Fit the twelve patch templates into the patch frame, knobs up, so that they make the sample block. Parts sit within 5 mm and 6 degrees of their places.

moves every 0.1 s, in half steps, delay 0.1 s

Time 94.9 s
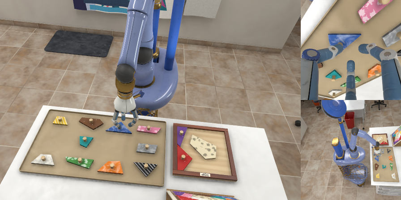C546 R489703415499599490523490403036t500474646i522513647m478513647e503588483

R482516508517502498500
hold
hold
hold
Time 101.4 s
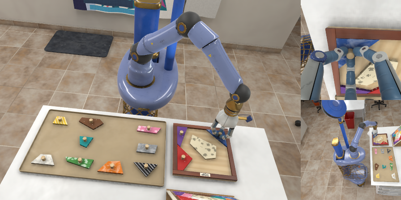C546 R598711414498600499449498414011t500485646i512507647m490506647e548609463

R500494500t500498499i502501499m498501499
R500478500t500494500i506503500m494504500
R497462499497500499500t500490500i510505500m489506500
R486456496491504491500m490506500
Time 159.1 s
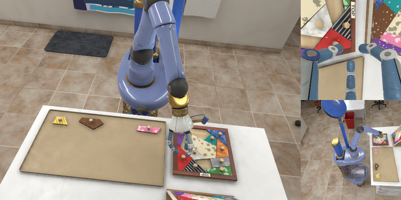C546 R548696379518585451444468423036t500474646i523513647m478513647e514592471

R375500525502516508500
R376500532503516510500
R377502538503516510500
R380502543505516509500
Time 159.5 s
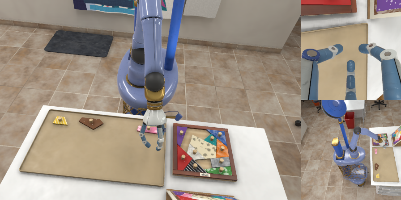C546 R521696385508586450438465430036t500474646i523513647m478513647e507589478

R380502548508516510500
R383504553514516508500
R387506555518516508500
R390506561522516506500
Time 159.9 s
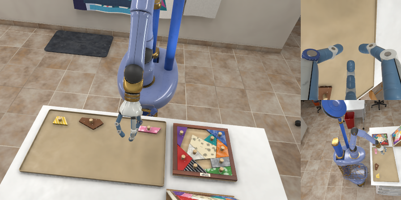C546 R498696393498588452433463436036t500474646i523513647m478513647e503587486

R391506567523516505500
R393506570524514503500
R398510572527514499500
R410524565535514492500
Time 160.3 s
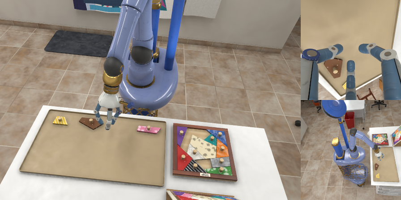C546 R471698409490594468426471439036t500474646i523513647m478513647e500587488

R425540555539510488500
R448540538535506485500
R468530524527506487500
R484516513517504493500
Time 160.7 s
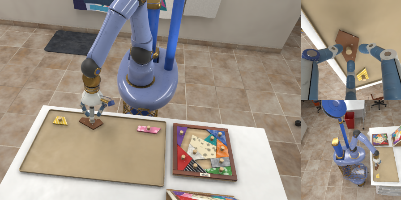C546 R455705422497600492420493440036t500474646i523513647m478513647e494590478

hold
hold
hold
hold
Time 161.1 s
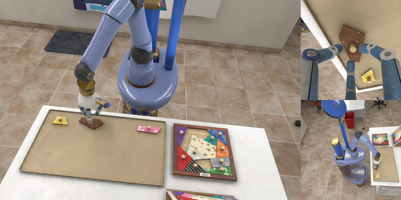C546 R453707424500600500419500441036t500474646i523513647m478513647e492592473

R498512496t500502500i498499500m503499500e487504493
R496524493t500504500i496498500m504498500e482508485
R496526493i496498500m504497500e488510482
R498522496t500504500i496498500m504497500e494508485
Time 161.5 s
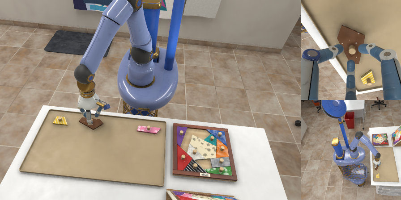C546 R453709423500600500419500441033t500476646i521512647m480512647e490593472

R500514500t500504500i496498500m505497500
R500508500499500498500t500504500i496498500m505498500
Rt500504500i496497500m505498500
R500502500t500504500i496497500m505497500
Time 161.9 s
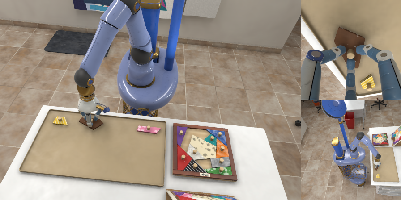C546 R453713422500600500419500441022t500481646i517510647m485509647e489594469

Rt500504500i496497500m505497500
Rt500504501i495498500
Rt500504501i495498500
Rt500501499i497499498m504498498
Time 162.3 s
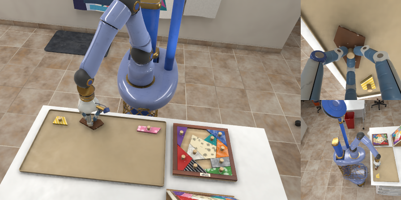C546 R453713422500600500419500441012t500485647i513507647m489506647e488594469

R500498500t500506496i491495494m510494494
R500482500t500511494i486491491m516491490
R502462499498500501500t500512493i484491490m517490489
R512456493490500508500i485491491m516491490
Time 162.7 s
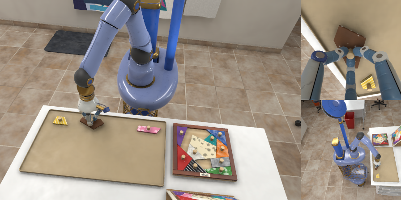C546 R453712422500600500419500441009t500486646i511506646m491505646e489593470

R528458485480500513500
R553458471471500514500
R574462457467500511500
R596474447472498504500
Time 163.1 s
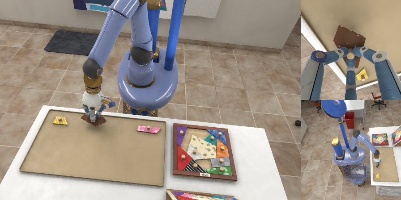C546 R459702418493599486420486442008t500486646i511506646m491505646e496589481

R614486442480498497500
R623494446484498493500
R629496452487498489500
R630496463488496486500
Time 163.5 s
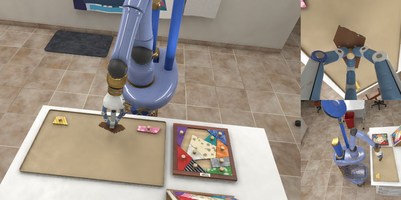C546 R482698407492595470420476444008t500486646i511506646m491505646e502587487

R632496471490496485500
R635496481491496484500
R637496491491496484500
R638496502492496482500
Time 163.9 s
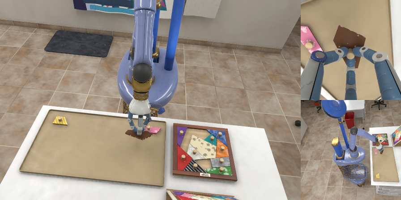C546 R511697400502593463419480445008t500486646i511506646m491505646e505587486

R637496512494496481500
R632498521499496482500
R633500530507496483500
R632506537520496491500
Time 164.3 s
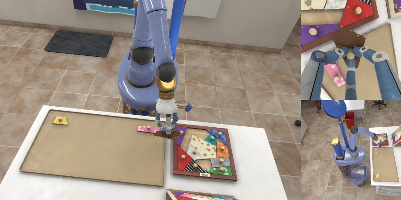C546 R540696403514590460419487443008t500486645i511506646m491505646e509587486

R628514542532496501500
R611520540539498513500
R588522536541500521500
R559524525537500521500
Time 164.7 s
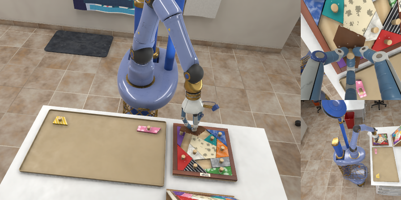C546 R567699412513597479420498441008t500486645i511506646m491505646e517591477

R535524513527500517500
R515528506516500509500
R504530503
R500520500
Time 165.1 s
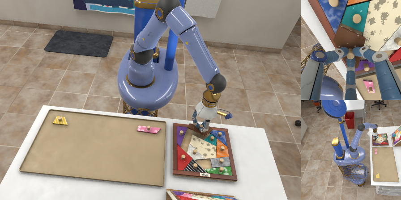C546 R576705417500600500420500441008t500486645i511506646m491505646e527597465

hold
hold
hold
R497500499503498501500i486490491m515491490
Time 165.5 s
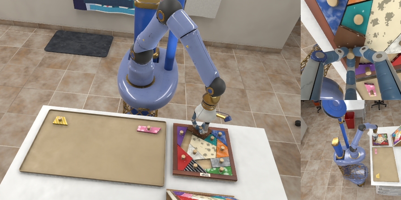C546 R576707417500600500420500441008t500486645i511506646m491505646e528598464

R496502497509496504500
R497504495514496504500
R499504494514498501500
R501504497510500501500
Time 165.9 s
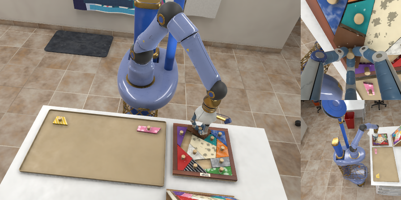C546 R575708416498600507421503439008t500486646i511505646m491505646e528600461

R500506500504500500500
R500506500
R499504498
hold
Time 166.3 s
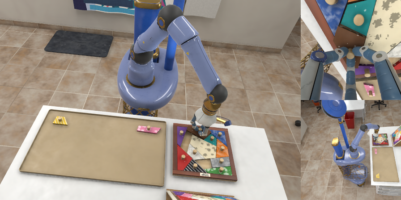C546 R575709416498599511421505439008t500486646i511505646m491505646e529602459

R499500498
R499502498
R499506498498500501500
R501506502494500501500
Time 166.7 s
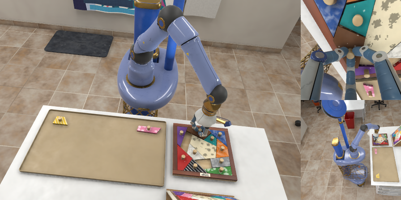C546 R575710416498599511421505439008t500486646i511505646m491505646e529602458

R500506504489500501500
R500506504487500501500
R500504504487500501500t500512494i486492491m514491491
R502502504491500500500
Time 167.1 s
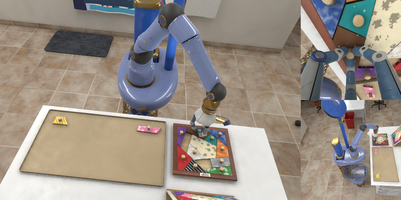C546 R575711416497600503421500439008t500486646i511505646m491505646e530601461

hold
hold
Rt500509496i490493494m511493494
R500496500t500503499i496498498m504498498
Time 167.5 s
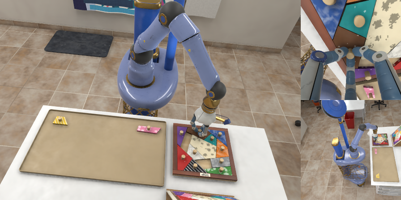C546 R575712416497600500421498439008t500486646i511505646m491505646e530600462

Rt500499500i501500500m499500500
R498496501t500499500i501501500m499501500
R498496501t500498500i501501500m499501500
R500494500t500498499i502501499m498501499
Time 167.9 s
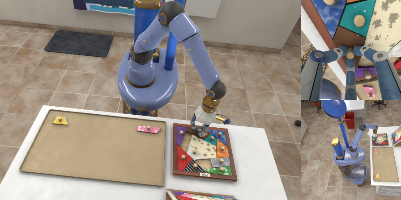C546 R575711416497600500421498439013t500484646i513506646m489506647e530600462

R500478500t500494500i505503500m494504500
R497462499499500498500t500490500i509506500m489507500
R485456494489502492500i508505501
R471458489478506485500t500496500
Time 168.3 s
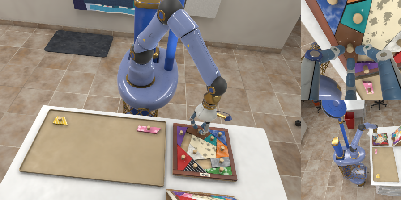C546 R575706416498600500421498439023t500478646i517509646m485509646e528598464

R447462479470510478500
R425468468463514475500i501501500
R403476460460518476500
R387484457461522483500
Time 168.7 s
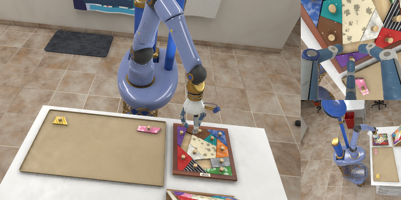C546 R562698409514596474415498447035t500474646i522512646m478513646e517590478

R381492458473524492500
R379496462488524500500
R376500465496524505500
R374500469499526507500
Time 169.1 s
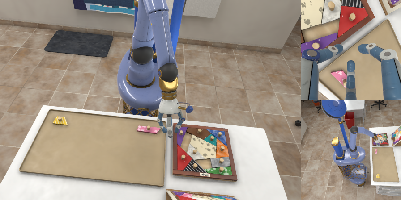C546 R540696401514589457408496461035t500474646i522513646m478513646e509587486

R373500476499526507500
R372500483499526507500
R373500492498524505500
R371500498498524505500
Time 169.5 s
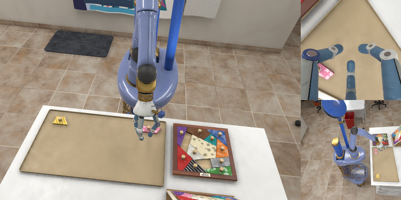C546 R509696395501589454402491481035t500474646i522513646m478513646e506587486

R370500505498526508500
R372500511498526508500
R374500519498526505500
R373500526498524505500
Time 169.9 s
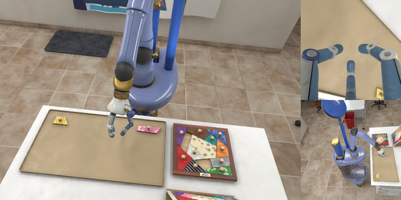C546 R481696396489588453401488500035t500474646i522513646m478513646e502587486

R375500534501524506500
R376500541503526505500
R379502546505526504500
R381504549510524501500
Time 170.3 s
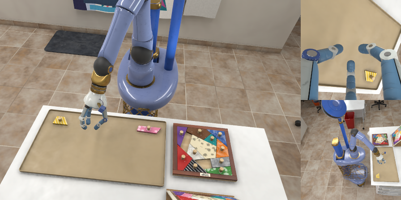C546 R457695402479587456402485516035t500474646i522513646m478513646e498588485

R382508556523524492500
R386516558532524480500
R399530553539522472500
R416542546539518467500
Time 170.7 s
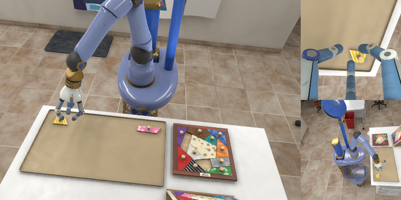C546 R429698416481595477406489532036t500474646i522513646m478513646e491590478

R440540533532512471500
R464530522522508479500e444542456
R485516510512504489500
hold
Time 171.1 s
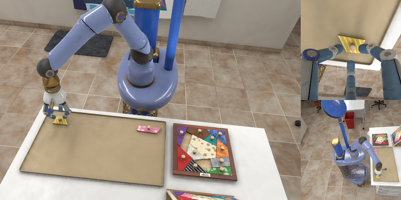C546 R418706423500600499408500539036t500474646i522513646m478513646e477600464

hold
R500500500500500500500
hold
R500502500t500502500i498499500m502499500
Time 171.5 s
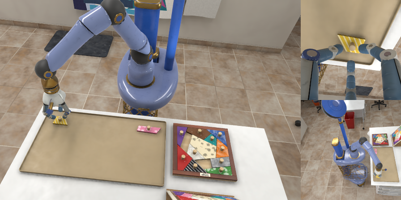C546 R418706423500600500408501539036t500474646i522513646m478513646e475601463

R498512496t500504500i496498500m504497500
R497524495
R497528495t500504500i496498500m504497500
R498522496501500502500t500504500i496498500m504498500
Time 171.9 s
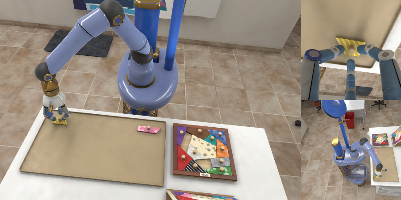C546 R418710422500600500408500539028t500478646i519511646m481511647e474603461

R499514498i496498500m504498500
R500508500t500504500i496498500m504498500
R500504500t500504500i496497500m504498500
R500502500i496497500m504498500
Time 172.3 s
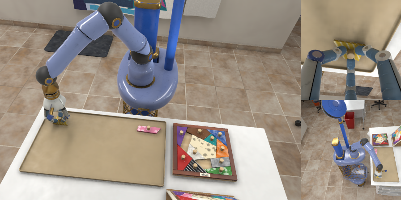C546 R417713422500600500408500539019t500482646i515509647m485508647e473604459

R500502500t500504501i496497500m504497500
Rt500504501i496498500m504497500
Rt500504500
Rt500504498i494497497m506497497
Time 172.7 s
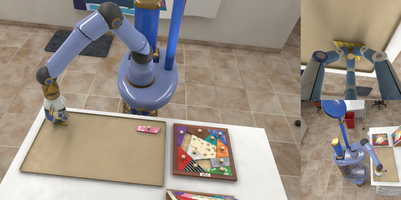C546 R417713422500600500408500539011t500486647i512507647m488506647e473604459

R500496500t500508494i488493492m512493492
R500480500t500512492i483490488m517490488
R503464501498498501500t500512493i484491490m516491489
R514458497491492509500i485492491m515492491
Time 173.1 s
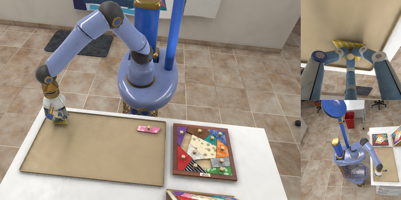C546 R417710422499600500408500539008t500486646i510505646m490505646e474603460

R530458488483484519500
R556460478475468530500
R578464468472452536500
R600472461473440538500
